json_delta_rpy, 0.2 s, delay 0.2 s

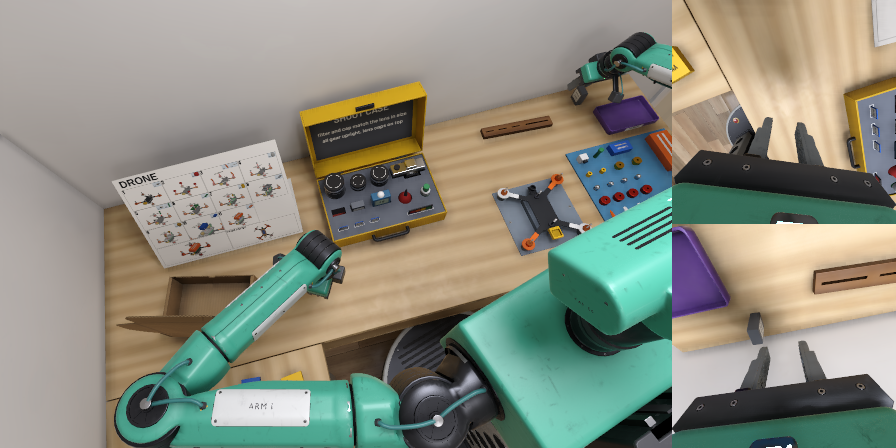R 560 -676 112, 37 -10 -92, 28 96 1, 40. L 398 268 152, 0 0 -100, 70 -71 0, 32. Base. Camera 121 317 1097, 39 -14 -91, -49 -87 -8

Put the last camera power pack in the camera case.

{"right": {"position": {"x": 0.0, "y": -9.2, "z": -14.9}, "rotation": {"roll": -0.3, "pitch": -0.1, "yaw": -0.3}}}
